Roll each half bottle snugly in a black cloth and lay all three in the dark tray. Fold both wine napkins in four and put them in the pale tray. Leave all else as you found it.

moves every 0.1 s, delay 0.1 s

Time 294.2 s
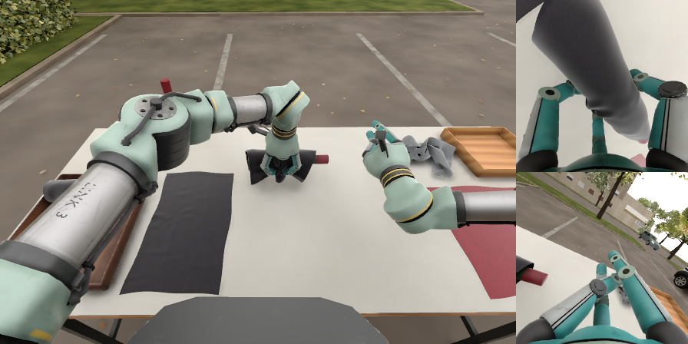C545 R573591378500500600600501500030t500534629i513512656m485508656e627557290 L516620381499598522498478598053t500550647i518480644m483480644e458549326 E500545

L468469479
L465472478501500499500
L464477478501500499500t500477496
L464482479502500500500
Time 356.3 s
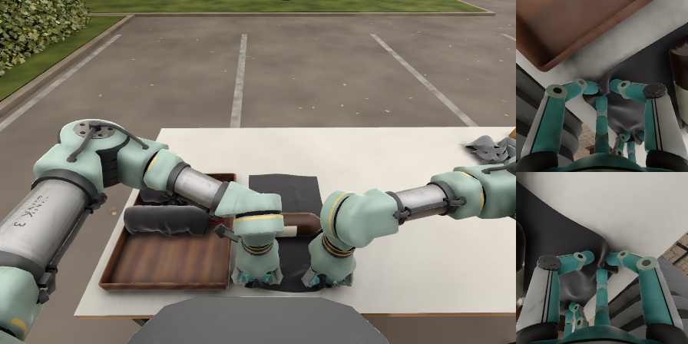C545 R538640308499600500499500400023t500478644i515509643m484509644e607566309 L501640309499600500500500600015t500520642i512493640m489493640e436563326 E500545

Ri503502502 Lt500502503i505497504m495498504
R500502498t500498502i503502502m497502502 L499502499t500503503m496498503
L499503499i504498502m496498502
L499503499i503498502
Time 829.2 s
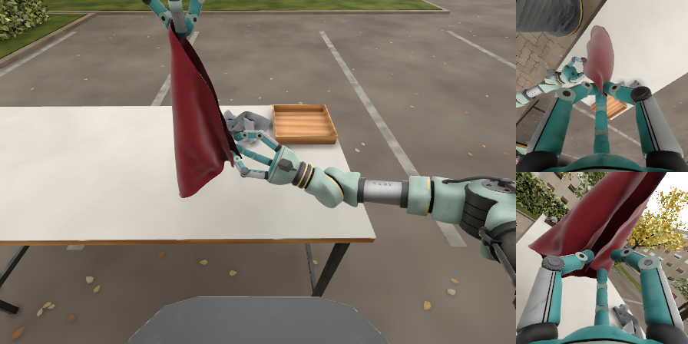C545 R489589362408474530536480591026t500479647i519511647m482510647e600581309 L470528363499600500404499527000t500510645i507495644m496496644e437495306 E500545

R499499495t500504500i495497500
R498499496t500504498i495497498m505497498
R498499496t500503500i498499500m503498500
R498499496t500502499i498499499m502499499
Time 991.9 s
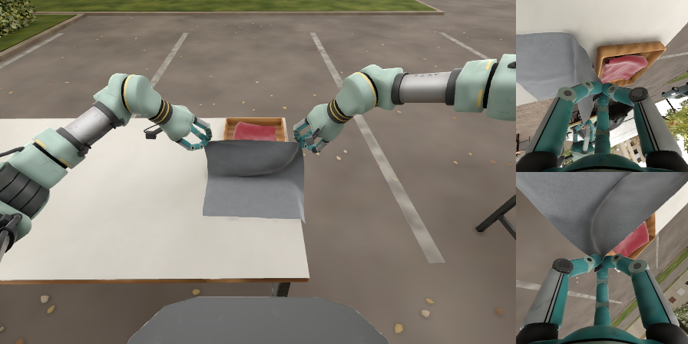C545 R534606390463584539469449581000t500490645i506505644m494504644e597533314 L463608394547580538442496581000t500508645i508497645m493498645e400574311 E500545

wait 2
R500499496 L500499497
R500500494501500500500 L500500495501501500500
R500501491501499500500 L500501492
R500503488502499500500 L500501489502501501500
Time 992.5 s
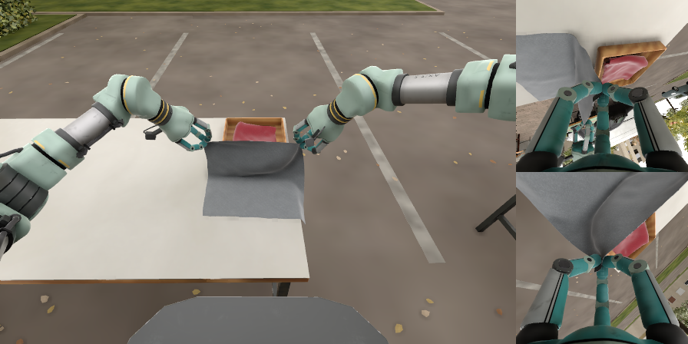C545 R533607389463584539469449580000t500490645i506505644m494504644e598533313 L462609393547579539442495581000t500508645i508497645m493498645e399574310 E500545

R500504485502498500500 L500503487502501501500
R501505483503498499500 L501504484503502501500
R501506482503497499500 L500506483503503501500
R500507482503497499500 L501505483504503502500
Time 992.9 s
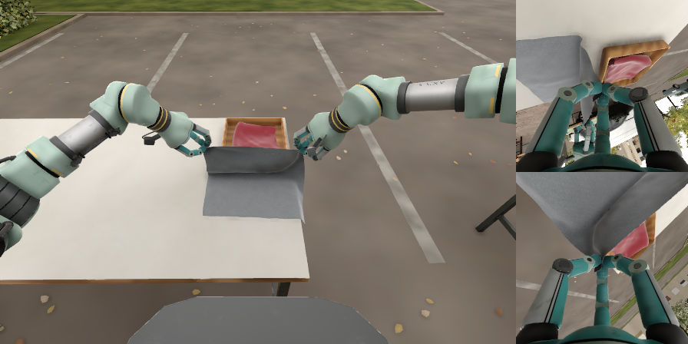C545 R534609383462583541467446578000t500490645i506505644m494504644e600531312 L462610389547579540444491582000t500508645i508497645m493498645e395576307 E500545

R500507482503496499500e504498497 L501506483504503502500
R501508482503496499500 L501506483504503502500
R501507482503496499500 L501508483503503502500
R501508482503497499500 L501508483504503502500
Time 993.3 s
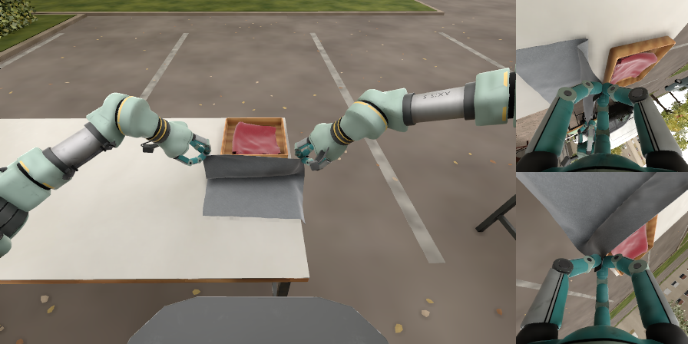C545 R534612378461582542462444574000t500490645i506505644m494504644e603530310 L463613383546578542447486584000t500508645i508497645m493498645e392579303 E500545

R501508482504497499500 L502508483504503502500
R501509482504497499500 L501508483504503502500
R501510483503496500500e510514497 L501508484504503502500
R501510484503496500500e511519497 L501509485504502501500
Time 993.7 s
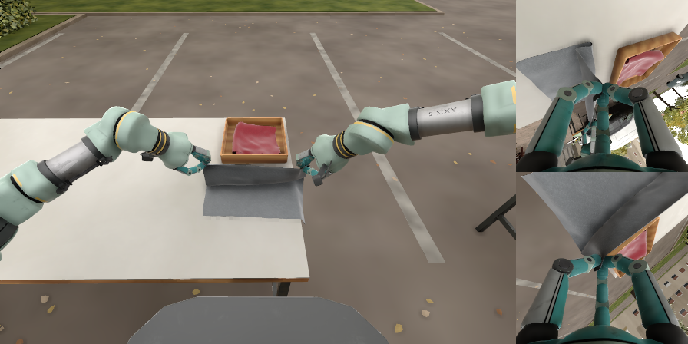C545 R534616372460580544459441569000t500490645i506505644m494504644e606532308 L463617377546577545451480585000t500508645i508497645m493498645e388581300 E500545

R501511484503497499500e511520497 L501510485503502501500
R501511484503497499500 L501510486503502501500
R501511485503497499500 L501510486503503502500
R501511486503497500500 L501510486504503502500
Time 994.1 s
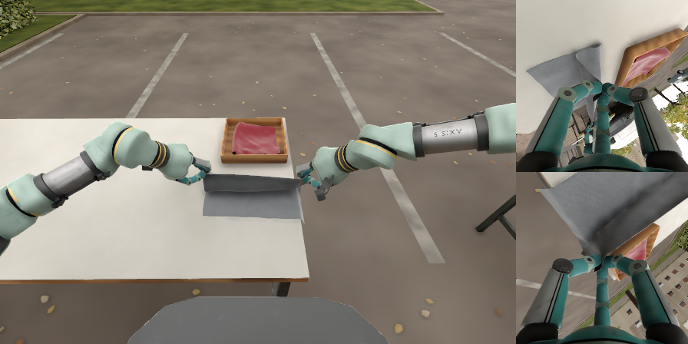C545 R534620367459579546455439566000t500490645i506505644m494504644e610539307 L463621373546576546454476585000t500508645i508497645m493498645e386584296 E500545

R500511487502498500500 L501509487
R501510489502498499500 L501508489503502501500
R500507491502498499500 L501506492
R500505494 L500504494
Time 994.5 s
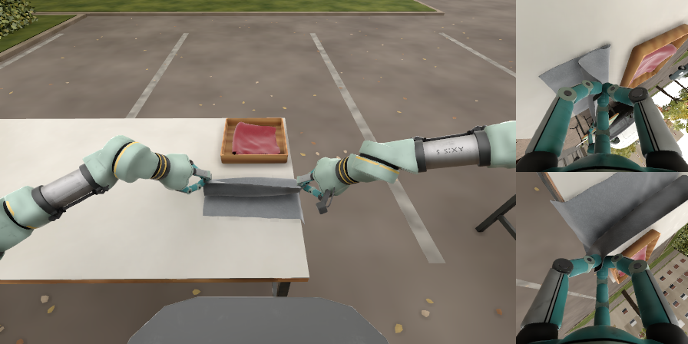C545 R534624363459578547453438563000t500490645i506505644m494504644e613543306 L464624369546575548456472585000t500508645i508497645m493498645e384587293 E500545

R500502496 L500502496501500501500
hold
hold
hold
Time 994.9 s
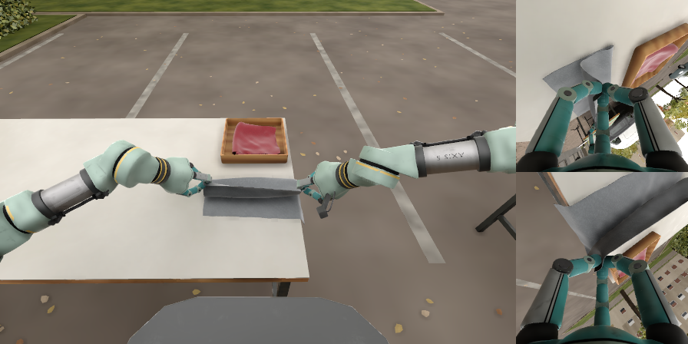C545 R534625362459578547453438562000t500490645i506505644m494504644e613544305 L463625368546575549456471585000t500508645i508497645m493498645e384587293 E500545

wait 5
R500500498 L500500498
R500502496501499500500 L500501496
R501504494 L500504494501501500500
R501505492501499500500 L500505492
R501507491501498500500 L500507491502501501500
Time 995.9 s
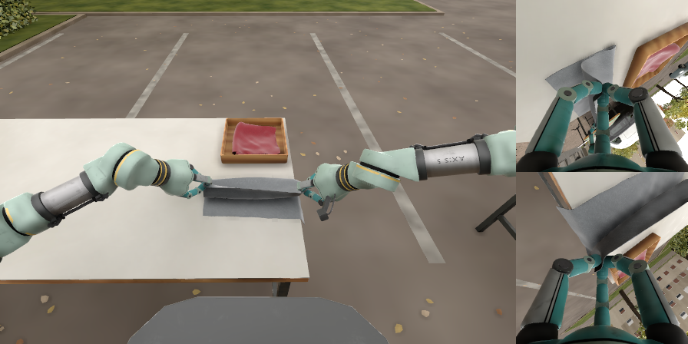C545 R535627361458578547452437561000t500490645i506505644m494504644e614546305 L463627367546574549457470585000t500508645i508497645m493498645e384588291 E500545

R501508490502498500500e504515497 L500507489502501501500
R501509490502498499500e506517496 L501508488502502501500
R501509490502498499500e506517496 L501509488502502501500
R501508490e504514497 L501508488e500504496
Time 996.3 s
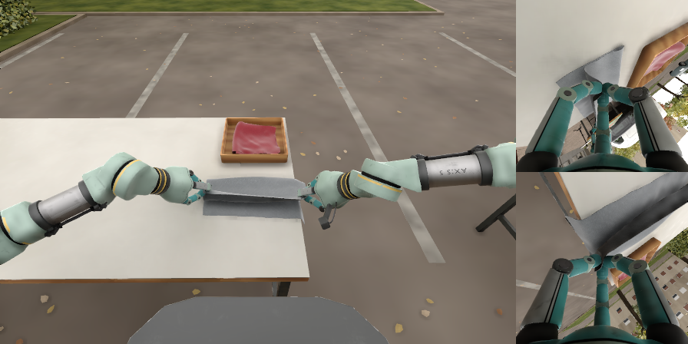C545 R535630358458577548450436559000t500490645i506505644m494504644e616551303 L464630363546574550459468585000t500508645i508497645m493498645e382590289 E500545

R501509490502498500500 L500509488502501501500e498506493
R501509490 L500508488
R500509490 L500508487
R500508491500500500500 L500508487
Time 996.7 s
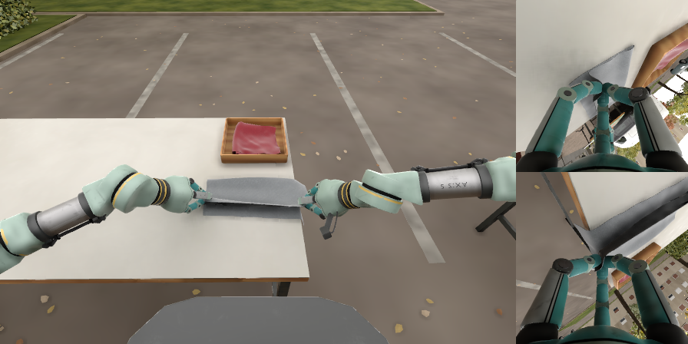C545 R535633355457576548449435557000t500490645i506505644m494504644e618556302 L464633359546573551460466585000t500508645i508497645m493498645e381592286 E500545

R500508491e502513497 L500508487
R500506492e503513496 L501506489
R501506492e504513495 L501505491
R501504494 L500504493
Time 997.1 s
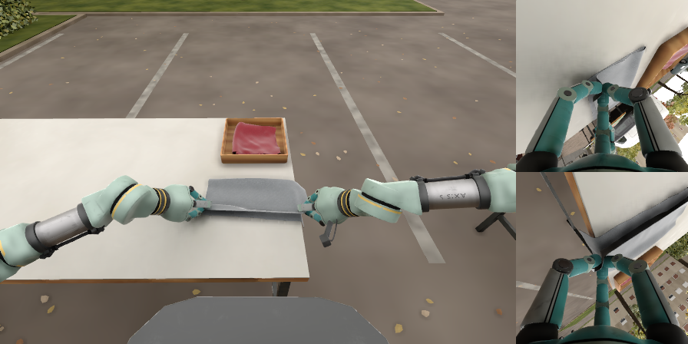C545 R535637352457577548449436557000t500490645i506505644m494504644e619560300 L464636356546573551460466585000t500508645i508497645m493498645e380593283 E500545

L500503494
hold
R500500498
hold
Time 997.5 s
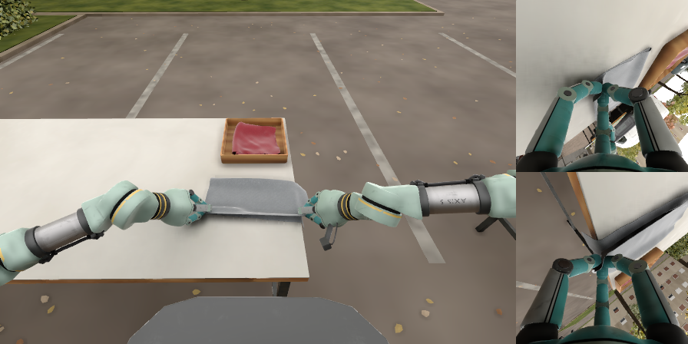C545 R535638351457576548449436557000t500490645i506505644m494504644e619562300 L464637354546573551460466585000t500507645i508497645m493498645e380594282 E500545

hold
R500498499
hold
Lm511504494
R499498500 L501498499t500495498i492504496m508502496
R498497501 L502497500t500502500i499499499m500498500
R498496501t500504498i496496498m504497498 L502496501t500506501i504497501m496495501
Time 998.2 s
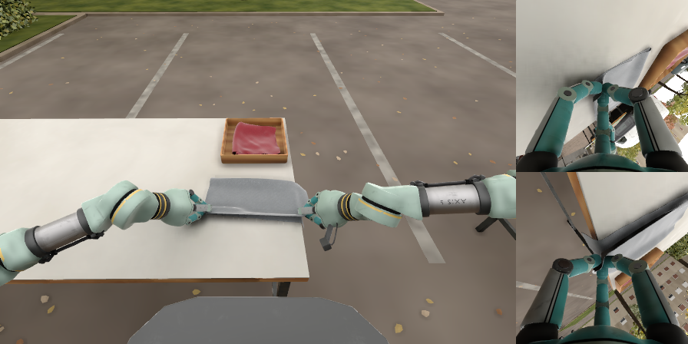C545 R535638351457576548449436557000t500490645i506505644m494504644e619562300 L464637354546573551460466585000t500508645i508497645m493498645e380594283 E500545

R498496501t500497500i504501501m496502501 L502496501t500509501i506495501m493494502
R498496501t500493502i509503503m492504503 L502496501t500509502i507495502m492494502
R498496501t500492502i511505503m489505503 L503496501t500506501i505496501
R498496501t500493501 L502496501i503498500m496498500
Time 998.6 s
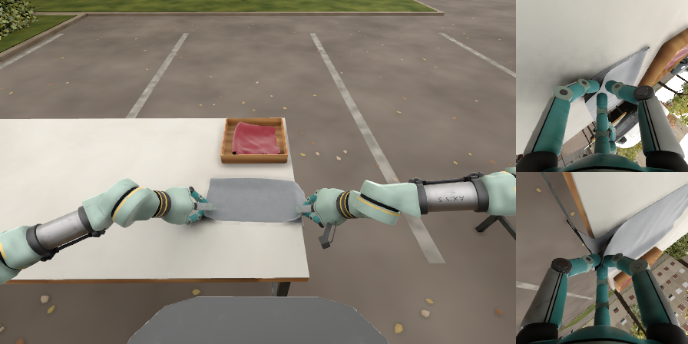C545 R534637352457577548449436557009t500486646i511506645m490506645e619561301 L464636355546573551460466585017t500517647i514492647m486492647e381594284 E500545

R498497501 L502496501i502499500
Rt500499500
R500498499m500501500
R502498498 L499499497
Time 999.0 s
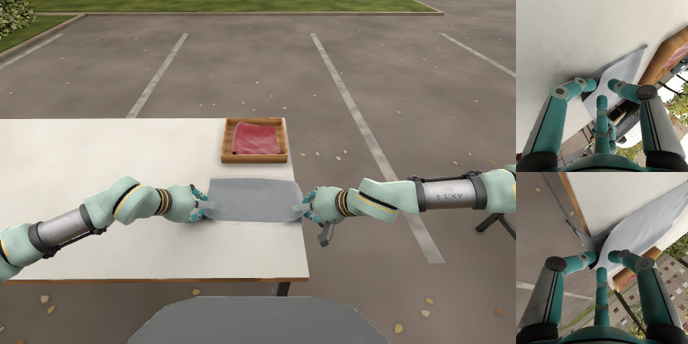C545 R534636353457577548449436557022t500481646i517510647m483509647e618560301 L465636356546573551460466585022t500519647i516490647m483491646e381594284 E500545

R503498496 L497499496
R504499494 L496499494
R505499493 L495498493
R507499492 L494498492
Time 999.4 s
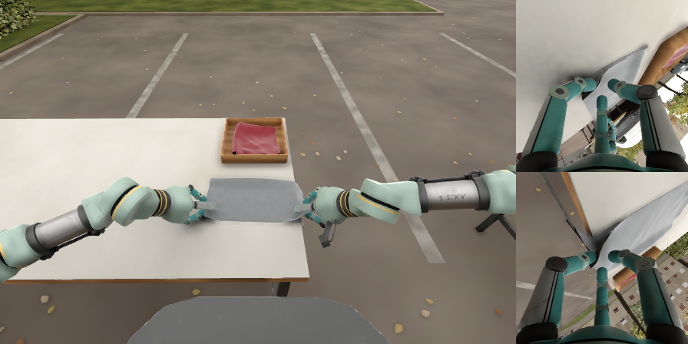C545 R535636352457576548449436557022t500481647i517510647m484510647e620560300 L464636354546573551460466585022t500519647i516490647m483491646e380593283 E500545

R507499492 L493498491
R508498491 L493498490
R508498491 L493498490
R509496491 L492497490
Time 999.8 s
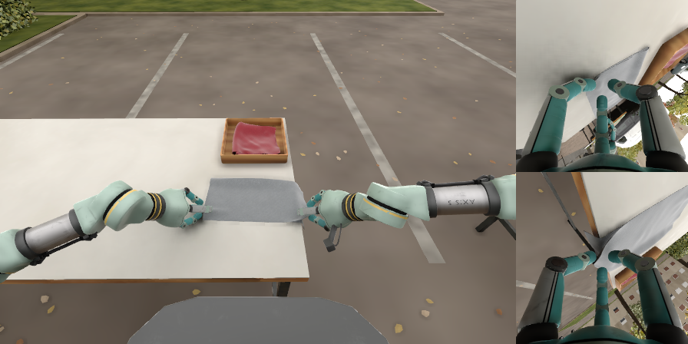C545 R537636349457576548449436557022t500481647i517510647m484510647e622560297 L462635351546573551460466585022t500519647i516490647m483491646e377592280 E500545

R509495490 L492495490
R509491490 L491491490
R509487490 L491487489
R509481490 L491481489
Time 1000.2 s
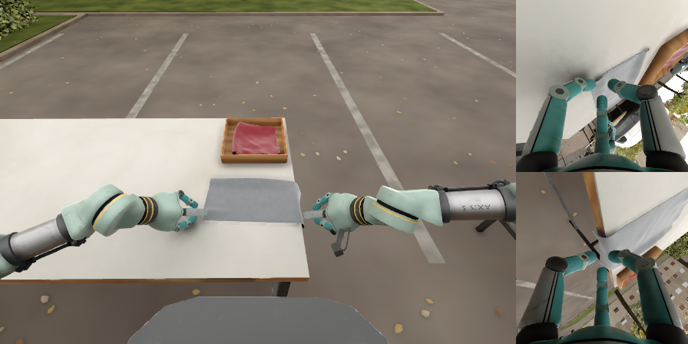C545 R541634346457576548449435557022t500481647i517510647m484510647e626559293 L458633348546573551460466585022t500519647i516490647m483491646e374590277 E500545

R509477489 L491477489
R509473490 L492472490
R508470491 L493470490
R507470492 L494469492
